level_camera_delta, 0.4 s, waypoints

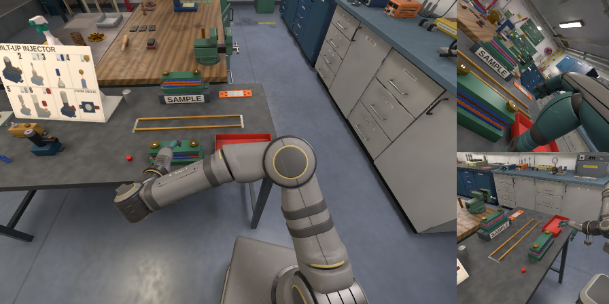R -169 489 349, 9 86 49, 15 -50 85, 81, tips 13 -10 103, 18 89 104, 3 90 105. Base. Head 13 52. Camera 647, 0 79 61, 100 0 0

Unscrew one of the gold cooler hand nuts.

R500500500t500500500i500500500 B607511602 E501500
